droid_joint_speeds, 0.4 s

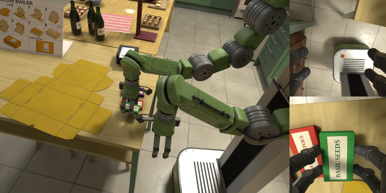R joints -17 16 43 48 129 137 68, 570 -48 830, 0 0 -100, 22 98 0, 44, tips 18 -30 147, 18 30 147, -18 30 146, -18 -30 146. L joints -2 -31 95 53 109 161 -159, 451 185 914, 0 0 -100, 0 -100 0, 90, tips 18 53 147, 18 -53 147, -18 -53 147, -18 53 147. Torso joints 658. Base. Camera 547 599 1538, -4 -71 -70, -100 -3 9

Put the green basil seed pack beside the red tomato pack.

[0.25, -0.25, 0.22, 0.06, -0.04, 0.04, -0.64, 0.76, 0.000, 0.000, 0.000, 0.000, 0.000, 0.000, 0.000, 0.000, 0.000, 0.000, 0.000, 0.000, 0.00, 0.00, 0.00, 0.00, 0.00, 0.00, 0.00, 0.28, 0.000, 0.000, 0.000, 0.000, 0.000, 0.000, 0.000, 0.000, 0.000, 0.000, 0.000, 0.000, 0.000, 0.000, 0.000, 0.000]
